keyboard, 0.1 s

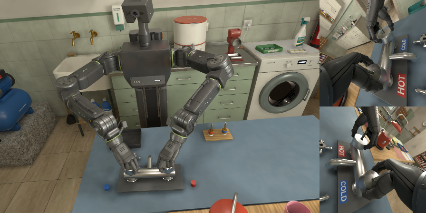R -155 645 512, 0 100 0, 72 0 -70, 51, tips 12 6 104, 20 70 106, 5 69 105, -8 33 55, -18 32 49. L -7 644 516, 0 100 0, 69 0 72, 49, tips 13 -8 105, 20 -70 106, 5 -70 105, -8 -34 54, -18 -33 49. Base. Camera 735, -3 57 82, 100 6 0

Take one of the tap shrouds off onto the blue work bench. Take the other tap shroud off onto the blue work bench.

R> r6 s1 x16 thumb 0 3 0 index -1 -2 1 middle 0 -1 0 L> r7 x15 index 0 2 -1 middle 0 1 -1 little 0 -1 -1
